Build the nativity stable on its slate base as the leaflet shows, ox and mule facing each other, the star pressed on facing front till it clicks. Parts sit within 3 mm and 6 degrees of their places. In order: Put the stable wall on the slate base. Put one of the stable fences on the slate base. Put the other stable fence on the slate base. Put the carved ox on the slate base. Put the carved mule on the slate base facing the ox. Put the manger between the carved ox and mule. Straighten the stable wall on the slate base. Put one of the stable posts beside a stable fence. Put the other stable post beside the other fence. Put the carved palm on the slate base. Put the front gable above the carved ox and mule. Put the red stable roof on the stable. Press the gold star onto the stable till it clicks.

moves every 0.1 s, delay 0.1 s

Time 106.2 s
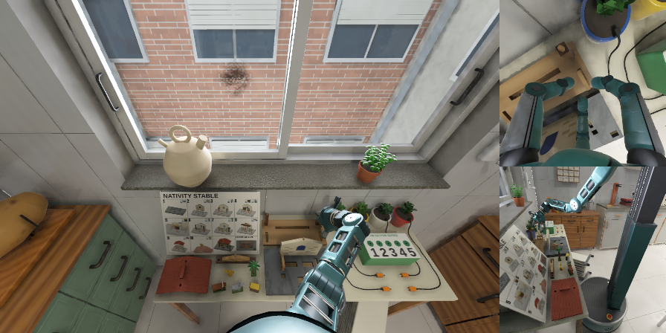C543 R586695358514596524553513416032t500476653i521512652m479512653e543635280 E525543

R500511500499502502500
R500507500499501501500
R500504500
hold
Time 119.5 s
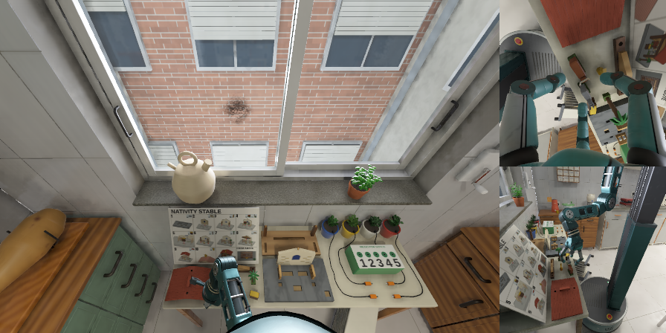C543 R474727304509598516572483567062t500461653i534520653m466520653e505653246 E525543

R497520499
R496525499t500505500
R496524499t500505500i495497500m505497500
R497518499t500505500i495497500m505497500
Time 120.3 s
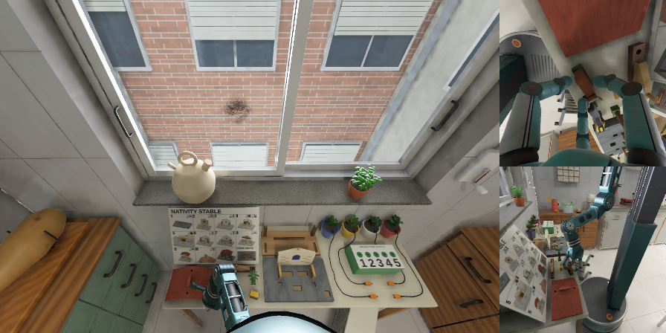C543 R472739303509598516572483567039t500472652i524514653m476514653e503653250 E525543

Rt500505500i495497500m505497500
Rt500505500i495497500m505497500
Rt500505500i495497500m505497500
Rt500505500i498499500m505497500
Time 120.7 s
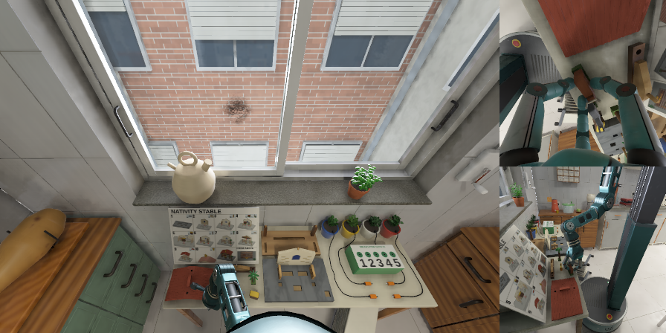C543 R472739303509598516572483567027t500478653i519511653m482511653e503653250 E525543

Rt500504498i493496497m507496497
Rt500514493i479488488m519489488
Rt500522487i468481477m529483478
Rt500522486i464480472m530483476
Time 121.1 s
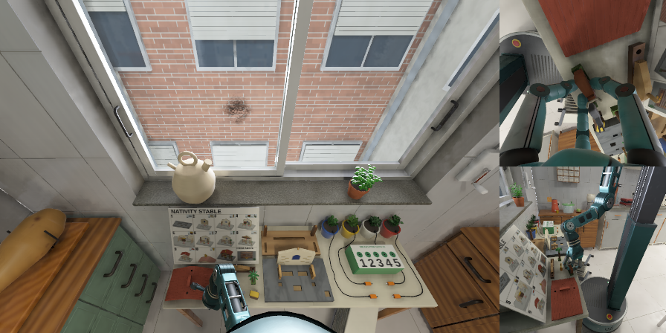C543 R472739303509598516572483567018t500485650i519511653m487508651e503653250 E525543

Rt500517489i465480473
Rt500514492i465480474
Rt500512493i464480474m527485478
Rt500511494i464480474m527485478
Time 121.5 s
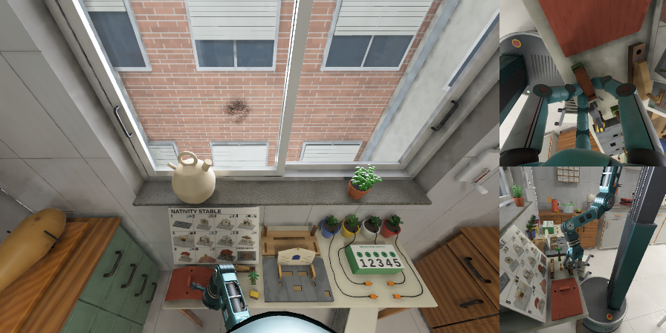C543 R472739303509598516572483567013t500492647i520512653m489507650e503653250 E525543

Ri464480474m528486478
Ri464480474m528486478
Ri463480474m528486478
Ri463480473m528486478
R500498500i463480473m528487478
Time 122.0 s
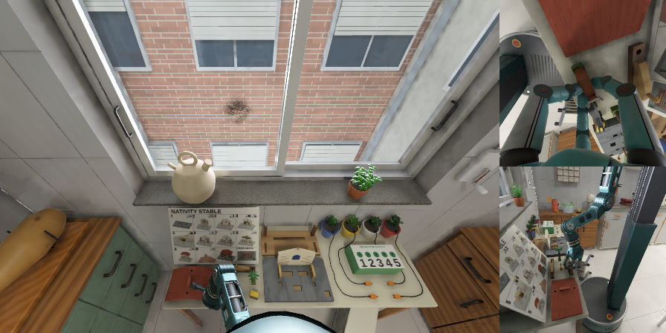C543 R472739303509598516572483567013t500492647i520512653m489507650e503653250 E525543

R500493500t500510494i463481473m529487477
R500487500i463481473m529487477
R500487500i463481473m529488478
R500490500i463481473m529488478
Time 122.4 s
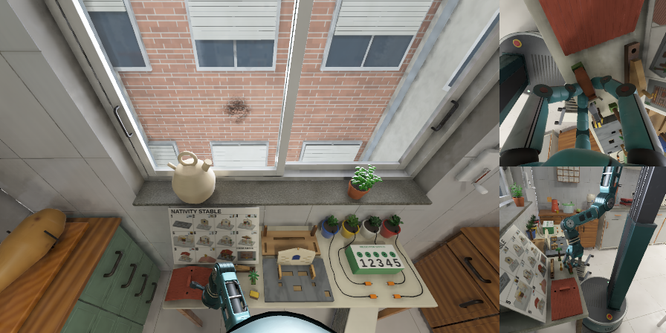C543 R471736303509598516572483567013t500491647i520512653m489507650e504653249 E525543

R500495500i462481473m529488478
R500498500t501510495i462481472m530488477
Ri462481472m530489477
Rt501509495i462481472m530489477
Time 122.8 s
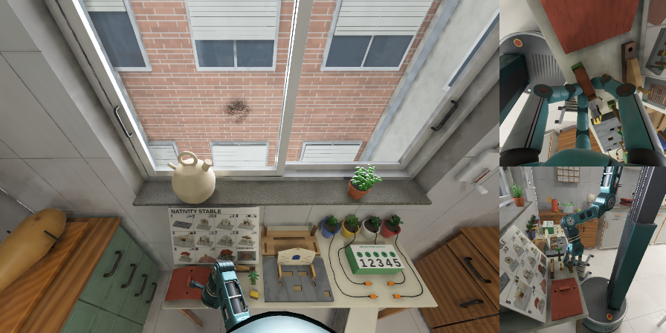C543 R472734303509598516572483567013t500491647i520511653m489507650e504653248 E525543

R501498500501500501500t501509495i462481472m530489477
R506490499503500503500t501509495i462482472m530489477
R513481498505499505500t501509495i462482472m530489477
R522471497507499507500i462482472m531489477
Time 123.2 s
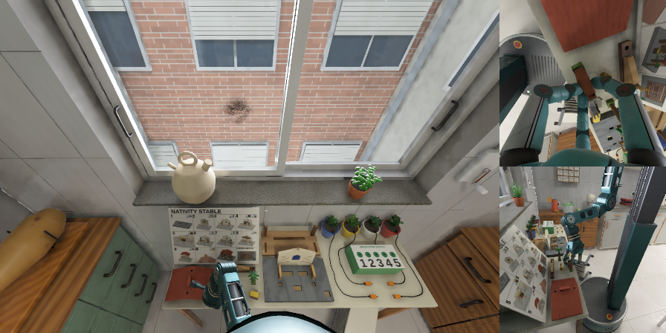C543 R473731303506598518572483567013t500491647i520512653m489507650e505653246 E525543

R530466497509500508500t501508496i462482472m531490477
R538469497508501507500t501508496i461482472m531490477
R544477498507501503500t501508496i461482472m531490477
R549489499505502499500t501508496i461482471m531490476
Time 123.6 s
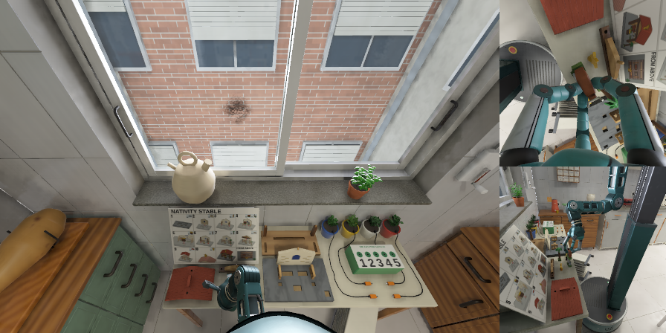C543 R486718302495595529574484565013t500491648i520511653m489507650e508653233 E525543

R551500500503503496500t501507496i461482471m531490476
R552508502501503494500t501507496i461482471m531490476
R552512503501503493500t501507496i461482471m531490476
R552513505500503493500t501507496i461482471m531490476
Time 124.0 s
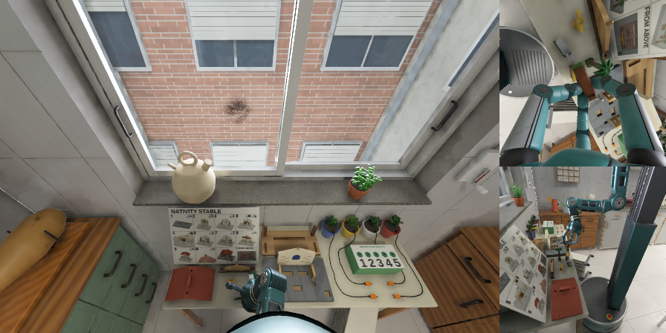C543 R508718302501594534575477562013t500491648i520511653m489507650e504652230 E525543

R552513507499502493500t501506497i461482471m531491476
R551513510498502493500t501506497i461482471m532491476
R550513512497502493500t501506497i461482471m532491476
R549513516496502494500t501506497i461482471m532491476
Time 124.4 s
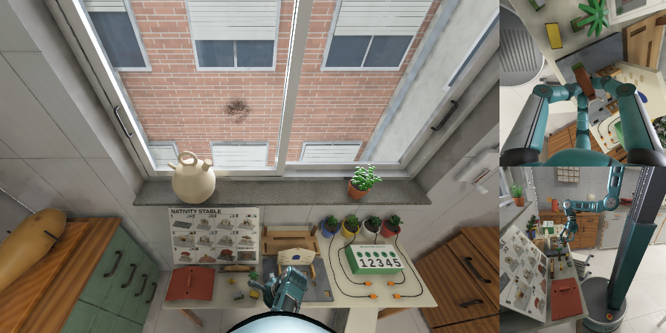C543 R529723306510594533575472560013t500491648i520511653m489507650e506653239 E525543

R546513520495502495500t501506498i461482471m532491476
R533512526495503497500t501505498i461482471m532491476
R519512529496504498500t501505498i461482471m532491476
R507510526497503499500t501505497i461482470m532491476
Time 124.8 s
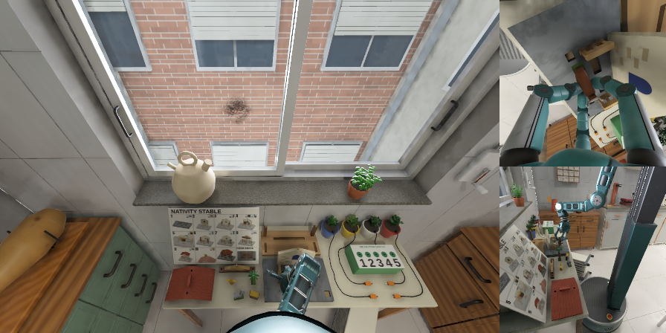C543 R546729315516595526575471559013t500491648i520511653m489507650e515652254 E525543

R501507521498503500500t501505497i461482470m532492475
R498504515t501505497i460483470m532492475
R498503509500501501500t501505498i460483471m532492476
R499502504t501504498i460483470m532492475
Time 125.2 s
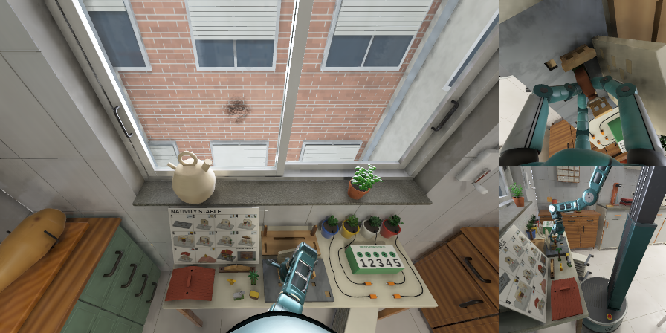C543 R547732323517596523577473557013t500491648i520511653m489507650e521649265 E525543

R500501503t501504498i460483470m533492475
Rt501504498i460483470m533492475
Rt501504498i460483470m533492475
Rt501504499i460483470m533492476
Rt501503499i460483470m533492475
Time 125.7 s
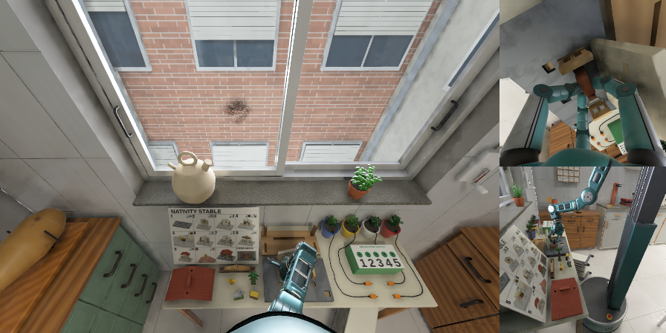C543 R546733324516596523578473557013t500491648i520511653m489507650e521648267 E525543

R500500500499501500500t501503499i460483470m533493475
R501501500t501503499i460483470m533493476
R501502501498502501500t501503499i460483470m533493476
R501504500t501503499i460483470m533493475
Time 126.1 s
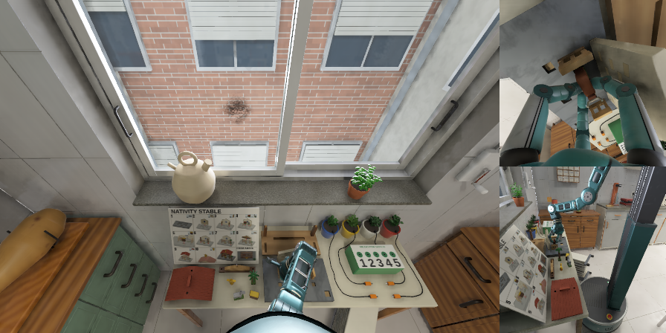C543 R547733324516596522578474556014t500490648i520511653m489507650e521648268 E525543

R501505501t501503499i460483470m533493475
R500507500t501503499i460483470m533493476
R500507500t501503499i460483470m533493476
R499508500t501502499i460483470m533494476
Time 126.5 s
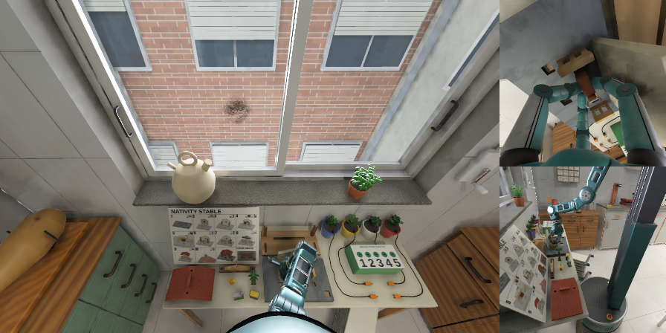C543 R547735324516597520579475556013t500490648i519511653m489507650e523647270 E525543

R500507501t501503499i460483470m533494476
Rt501503499i460483470m533494476
Rt501502499i460483469m533494476
Rt501502499i460483469m532494476
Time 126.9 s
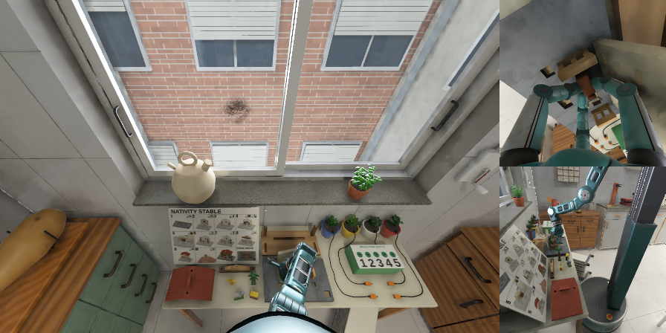C543 R547737324516597520579475556013t500490648i520511653m489506650e523646271 E525543

R500501500t501502499i460484469m532494476
Rt501502499i467487479m525491482
Rt500501500i488495495m509498496
R500501500501500500500t500499500i500500501m499500500
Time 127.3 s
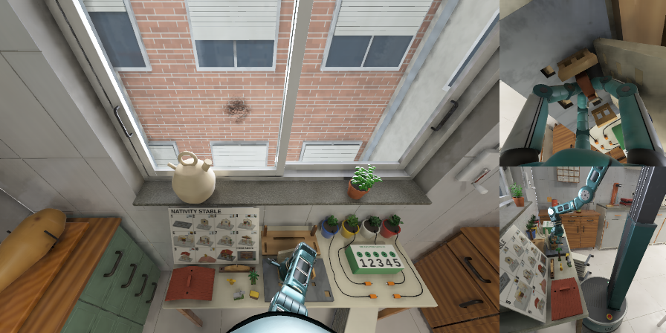C543 R547737324516597521579475556014t500490648i520511652m489506650e523646271 E525543

R500500499502500500500t500498500i501500500m499501500
R500500499502499500500t500497500m498501500
R500500499t500497500i500500499m497502500
R500498499501500500500t500492501i503502499m493504501
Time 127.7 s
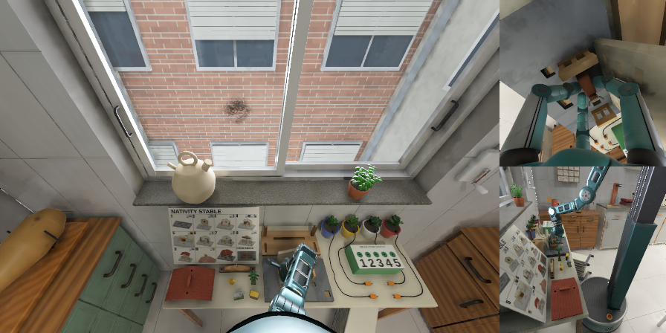C543 R547737324516596523579474556018t500488648i523513653m488507650e523647270 E525543

R499492496502500501500t500485503i509505499m485509502
R498485492503501501500t500479503i513508499m481511502
R492476487504504502500t500481503m484509502
R483469484506508504500t500487502i505503500
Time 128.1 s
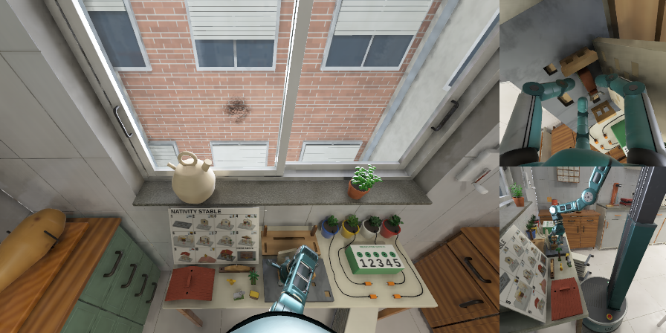C543 R546734322515596525579473555043t500474651i530517652m475514652e521649265 E525543

R473467485506511506500
R466469487506514507500
R463476489505515508500t500499500
R462484491504516509500
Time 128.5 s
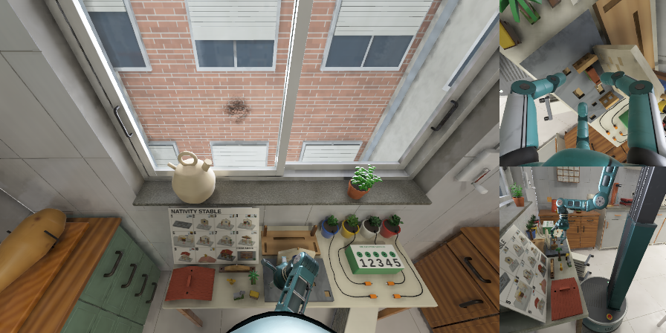C543 R536721317512594531589476539062t500461653i535520652m466520653e512653250 E525543

R462491492502516510500
R462496492500516510500
R463499493499516509500
R463501493497515508500
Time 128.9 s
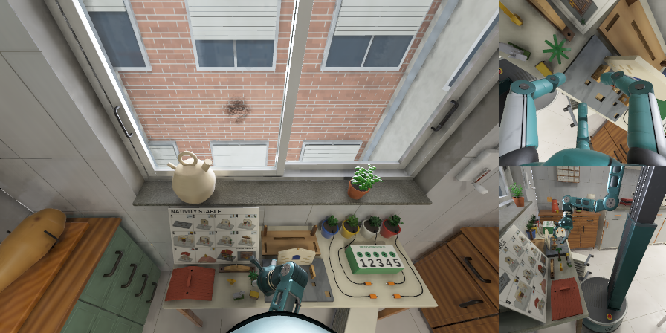C543 R520716313507595531598487517063t500460653i535520652m466520653e505653238 E525543

R464502493495515506500
R467503494493515505500
R470503495490514503500
R472503496488513501500
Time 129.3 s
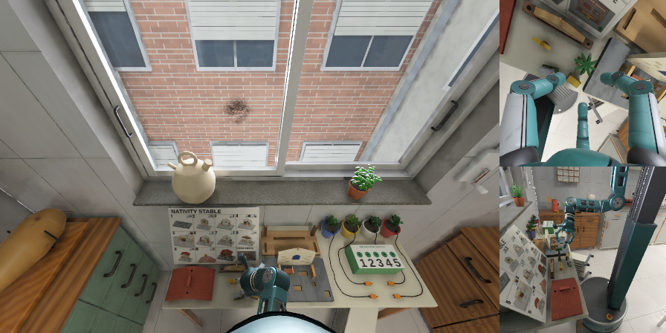C543 R505716310505597523600496494063t500460653i535520652m466520653e505653232 E525543

R474504497487513499500
R476504497487512498500
R480503497488510498500
R483503498490509497500
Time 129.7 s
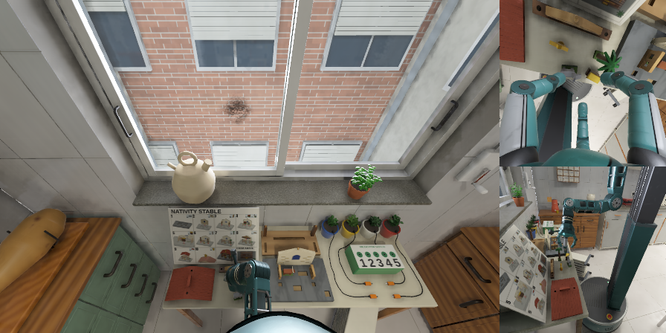C543 R494718307509600503597492477063t500460653i535520652m466520653e507653236 E525543

R487503498492506498500
R492502499494504499500
R496501499497502499500
R498501500499501499500
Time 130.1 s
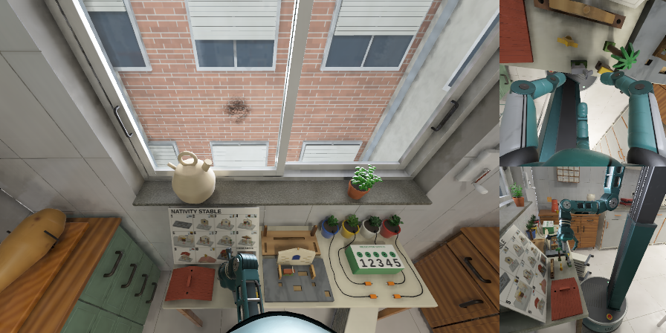C543 R488719306513599490594485469063t500460653i535520652m466520653e507653242 E525543

hold
hold
hold
R499508500t500505500i496498500m505497500
